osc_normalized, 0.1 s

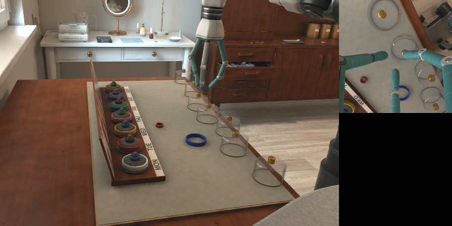R 395 -315 120, 1 -1 -100, -20 98 -1, 32, tips 0 -22 199, 19 11 199, -19 11 200. Base. Camera 1024 429 438, -52 -76 -40, -84 54 6

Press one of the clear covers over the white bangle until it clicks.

[-0.013, 0.020, -0.008, 0.000, 0.000, 0.000, 0.63, 0.000, 0.000, 0.000, 0.000, 0.000, 0.000, 0.000, 0.000, 0.000, 0.000, 0.000, 0.000]
